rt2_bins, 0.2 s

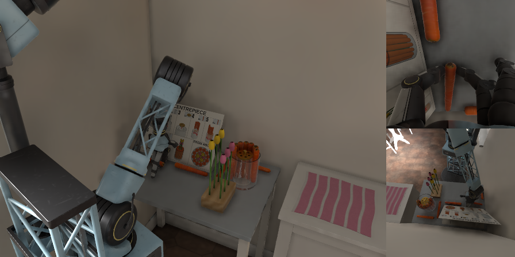R 616 380 764, 0 1 -100, -98 -21 0, 22, tips 0 -24 176, 30 106 171, 0 21 177, -30 107 171. Base. Camera -316 -678 1806, 64 57 -51, 68 -74 2

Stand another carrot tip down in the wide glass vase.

0 128 129 140 140 130 128 243 128 128 128 128 124 130 128 128 128 128 127 129 128 128 128
